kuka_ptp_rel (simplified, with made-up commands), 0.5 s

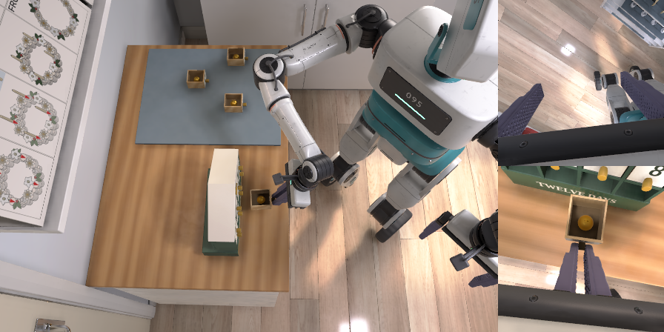R joints 86 18 -91 95 -114 97 -66, 513 -96 925, 28 -24 -93, -62 -78 1, 11. L joints -16 130 39 103 131 -96 34, 377 315 1184, 0 0 -100, 0 -100 0, 128. Torso joints 376. Base. Camera 801 175 2126, -23 -31 -92, -76 65 -3

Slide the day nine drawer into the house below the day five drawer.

R: PTP_REL {A1 0.02, A2 -17.89, A3 -0.47, A4 -31.15, A5 -0.25, A6 -6.08, A7 -12.56}
R: GRIP(0.0)
